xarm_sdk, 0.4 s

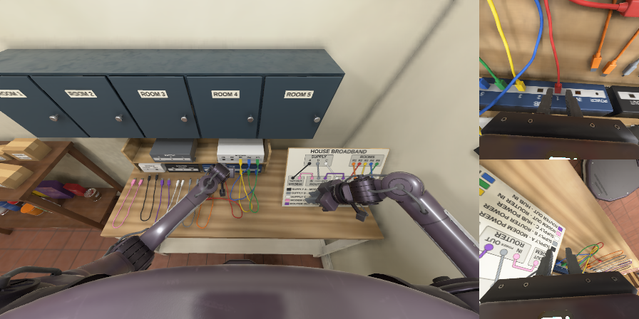R 399 -285 176, 31 34 -89, -73 68 1, 25. L 590 76 69, 57 0 -82, 2 100 2, 25. Base. Head 0 52. Camera 130 -4 768, 61 0 -79, 0 -100 0
right.set_servo_cartesian([399.4, -284.9, 176.3, 179.5, 27.5, -133.4])
right.set_gripper_position(193)
left.set_servo_cartesian([589.8, 75.7, 69.3, 178.9, 34.6, 178.2])
left.set_gripper_position(193)
base.move(0.0, 0.0, 0.0)
head.move(-0.1, 52.0)

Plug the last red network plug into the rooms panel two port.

right.set_servo_cartesian([395.0, -188.4, 155.1, 179.7, 29.4, -123.6])
right.set_gripper_position(216)
left.set_servo_cartesian([542.4, 126.3, 108.6, 179.2, 32.8, 168.7])
base.move(0.1, 0.0, 0.0)
